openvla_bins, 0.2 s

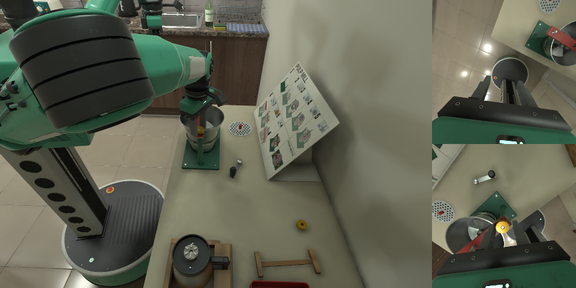R -55 -51 699, -2 73 69, -53 58 -63, 39. L -220 -362 835, -3 73 68, 24 66 -71, 60. Base. Camera 624, 2 -73 -68

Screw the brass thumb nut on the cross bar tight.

128 128 128 130 67 71 90 128 128 128 128 128 128 139 128 128 128
